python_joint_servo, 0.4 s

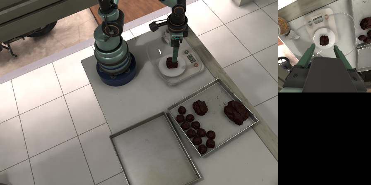R joints -16 -8 141 50 -5, 241 68 131, -6 -2 -100, 36 -93 -1, 66. Camera 413 -535 929, -26 42 -87, 93 34 -11
arm.servo_j([-0.274, -0.136, 2.466, 0.873, -0.092])
arm.gripper.move(0.066)

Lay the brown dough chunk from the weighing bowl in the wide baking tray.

arm.servo_j([-0.277, -0.012, 2.508, 0.712, -0.088])
